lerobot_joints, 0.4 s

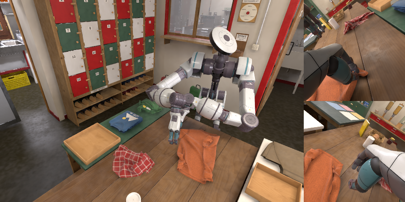R joints 91 37 -48 98 44 -84 47, 858 -153 152, 0 11 -99, 100 -2 -1, 37, tips 22 30 152, 30 86 154, 6 88 154. L joints 92 11 -79 112 26 -100 79, 608 -198 32, 0 0 -100, -99 13 0, 0, tips 21 -47 154, 31 -63 155, 7 -62 153. Torso joints 351. Base. Camera 1667 4 902, -80 -32 -51, -38 92 2
{"right_j1.pos": 91.3, "right_j2.pos": 36.8, "right_j3.pos": -48.1, "right_j4.pos": 98.3, "right_j5.pos": 43.6, "right_j6.pos": -83.7, "right_j7.pos": 47.4, "right_grip.pos": 31, "right_thumb_x.pos": 21.7, "right_thumb_y.pos": 29.6, "right_thumb_z.pos": 152.5, "right_index_x.pos": 30.0, "right_index_y.pos": 85.6, "right_index_z.pos": 154.0, "right_middle_x.pos": 5.6, "right_middle_y.pos": 87.9, "right_middle_z.pos": 154.2, "left_j1.pos": 92.1, "left_j2.pos": 11.2, "left_j3.pos": -79.3, "left_j4.pos": 112.1, "left_j5.pos": 25.7, "left_j6.pos": -99.7, "left_j7.pos": 78.8, "left_grip.pos": 0, "left_thumb_x.pos": 21.5, "left_thumb_y.pos": -47.2, "left_thumb_z.pos": 153.7, "left_index_x.pos": 30.9, "left_index_y.pos": -63.2, "left_index_z.pos": 155.1, "left_middle_x.pos": 7.0, "left_middle_y.pos": -62.4, "left_middle_z.pos": 153.1, "t1.pos": 350.7, "forward.pos": 0.0, "left.pos": 0.0, "turn_left.pos": 0.0}

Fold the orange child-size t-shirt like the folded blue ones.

{"right_j1.pos": 91.2, "right_j2.pos": 32.7, "right_j3.pos": -48.7, "right_j4.pos": 94.6, "right_j5.pos": 40.5, "right_j6.pos": -82.4, "right_j7.pos": 50.2, "right_grip.pos": 33, "right_thumb_x.pos": 21.7, "right_thumb_y.pos": 28.1, "right_thumb_z.pos": 153.0, "right_index_x.pos": 30.0, "right_index_y.pos": 87.8, "right_index_z.pos": 154.7, "right_middle_x.pos": 5.6, "right_middle_y.pos": 87.9, "right_middle_z.pos": 155.0, "left_j1.pos": 92.1, "left_j2.pos": 11.3, "left_j3.pos": -79.3, "left_j4.pos": 112.2, "left_j5.pos": 25.7, "left_j6.pos": -99.7, "left_j7.pos": 78.8, "left_grip.pos": 0, "left_thumb_x.pos": 26.4, "left_thumb_y.pos": -84.7, "left_thumb_z.pos": 136.3, "left_index_x.pos": 28.0, "left_index_y.pos": -37.7, "left_index_z.pos": 142.5, "left_middle_x.pos": 6.7, "left_middle_y.pos": -54.1, "left_middle_z.pos": 148.3, "t1.pos": 350.7, "forward.pos": -0.1, "left.pos": -0.1, "turn_left.pos": 0.0}
